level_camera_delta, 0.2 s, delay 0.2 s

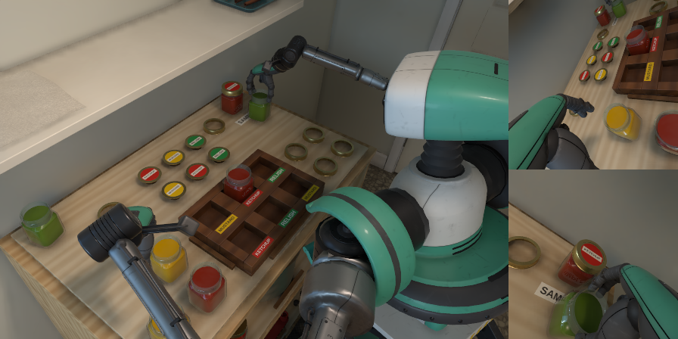R 50 708 1106, -1 100 0, -74 -1 67, 56, tips 14 11 125, 24 82 125, 6 82 125, -10 40 62, -21 39 56. L -176 620 423, 0 100 0, 15 0 -99, 96, tips 15 12 123, 24 -105 124, 6 -106 125, -10 -40 66, -22 -39 60. Base. Camera 812, 3 69 72, 100 -4 0

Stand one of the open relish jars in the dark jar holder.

R500483489500495500485t503518498i499490499m500491499r500500496l500500497 L500500500t500500500i500500500m500500500r500500500l501500500 B500500500
